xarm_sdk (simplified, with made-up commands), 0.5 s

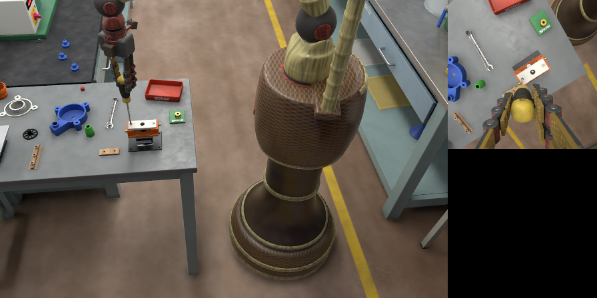R 622 192 1124, 1 -1 -100, -94 33 -1, 31. Base. Camera 232 1213 1974, 5 -67 -74, -100 -9 2
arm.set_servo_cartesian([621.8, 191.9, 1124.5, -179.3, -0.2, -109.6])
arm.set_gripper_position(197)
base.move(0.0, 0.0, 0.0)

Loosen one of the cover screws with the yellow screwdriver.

arm.set_servo_cartesian([625.6, 193.3, 1120.8, -179.4, -1.5, -38.9])
arm.set_gripper_position(2)
base.move(0.0, -0.1, 0.0)
